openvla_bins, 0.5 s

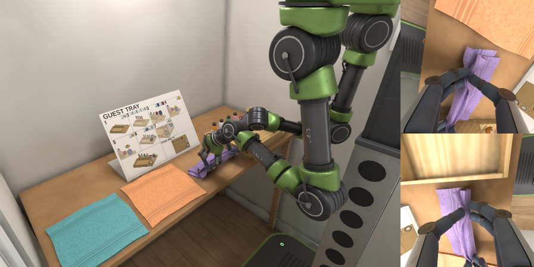R 146 79 1116, -13 77 62, 68 52 -51, 3, tips 0 -11 142, 12 8 145, -12 10 145. L 35 133 1024, -13 78 61, -84 -42 35, 1, tips 0 10 142, 12 -6 145, -12 -10 145. Base. Camera 677, -2 -87 -50

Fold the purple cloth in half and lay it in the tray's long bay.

109 93 130 115 134 118 0 128 128 128 128 128 128 128 128 128 109 93 131 116 134 118 0 128 128 128 128 128 128 128 128 128 128 128 128
